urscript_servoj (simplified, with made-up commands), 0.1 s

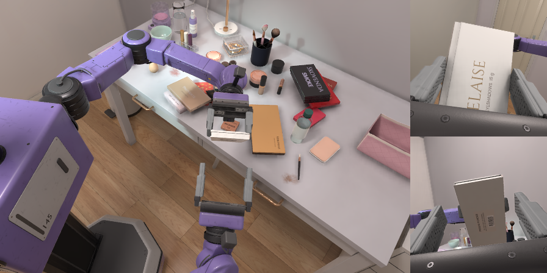R joints 88 28 77 87 70 -63 58, 524 87 335, -3 87 49, 100 4 -1, 94. L joints 86 71 93 95 164 75 -114, 521 197 338, 5 -99 9, -100 -5 1, 86. Torso joints 707. Camera 524 -225 882, -9 59 -80, 99 15 0
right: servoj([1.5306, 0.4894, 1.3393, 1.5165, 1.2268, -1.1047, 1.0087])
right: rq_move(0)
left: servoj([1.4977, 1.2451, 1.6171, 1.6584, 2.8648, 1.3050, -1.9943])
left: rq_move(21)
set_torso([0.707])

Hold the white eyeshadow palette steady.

right: servoj([1.5242, 0.4778, 1.3442, 1.5104, 1.2307, -1.1058, 0.9969])
left: servoj([1.3561, 1.2161, 1.7765, 1.6643, 2.8610, 1.2930, -1.9916])
left: rq_move(41)
set_torso([0.710])
